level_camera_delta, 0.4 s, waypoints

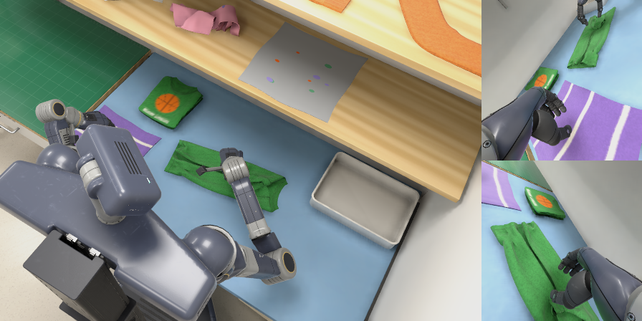R 23 1337 767, 0 100 4, -10 -4 99, 43, tips 15 18 125, 21 76 125, 4 76 126, -13 76 122, -28 78 109. L -411 1320 867, 0 100 0, -88 0 -48, 27, tips 15 -26 124, 21 -67 125, 4 -68 125, -12 -68 122, -28 -70 110. Base. Camera 2224, 5 86 52, 100 -6 0

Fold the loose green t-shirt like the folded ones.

R482491520495481500501t500500500i500500500m500500500r500500500l500500500 L479502500500506500500t500500500i500500500r500501500l500500500 B500500500
